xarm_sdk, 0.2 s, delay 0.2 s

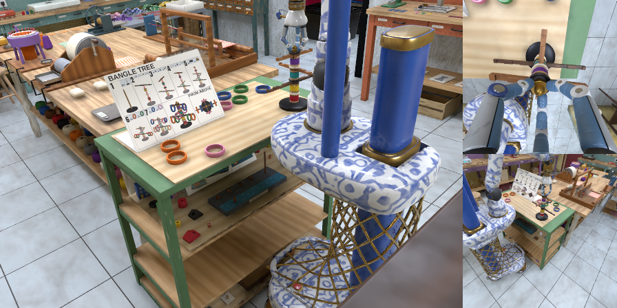R 401 -222 1114, 1 1 -100, -50 -86 -2, 21, tips 0 -19 146, 14 13 145, -13 13 145. Base. Camera -629 960 1560, 67 -53 -51, -65 -76 -7
arm.set_servo_cartesian([400.6, -222.3, 1113.8, -179.0, -0.3, -30.1])
arm.set_gripper_position(128)
arm.move_thumb(0.0, -19.4, 146.3)
arm.move_index(13.6, 12.6, 145.3)
arm.move_middle(-12.9, 12.5, 145.3)
base.move(0.0, 0.0, 0.0)

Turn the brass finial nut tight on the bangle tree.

arm.set_servo_cartesian([401.4, -222.6, 1108.8, -179.0, -0.4, -42.6])
arm.set_gripper_position(39)
arm.move_thumb(1.0, 4.8, 133.9)
arm.move_index(-11.3, -1.4, 128.4)
arm.move_middle(4.3, -17.1, 126.3)
base.move(0.1, -0.1, 0.0)
